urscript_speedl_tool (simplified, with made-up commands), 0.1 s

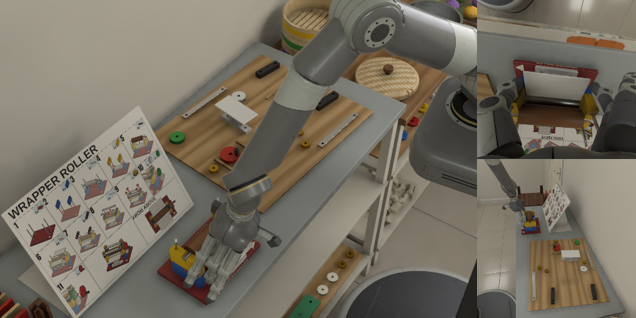R -41 1319 991, -15 98 11, -54 1 -84, 132, tips 0 -79 176, 30 121 160, 0 77 178, -30 120 161. Base. Camera 1397, -1 71 70, 100 2 0

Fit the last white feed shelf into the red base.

speedl(in_tool([-0.002, 0.001, -0.009, 0.00, 0.00, 0.00]), a=5)
rq_move(33)
set_thumb([0.000, 0.000, 0.000])
set_index([0.000, 0.000, 0.000])
set_middle([0.000, 0.000, 0.000])
set_ring([0.000, 0.000, 0.000])
set_base([0.000, 0.000, 0.00])
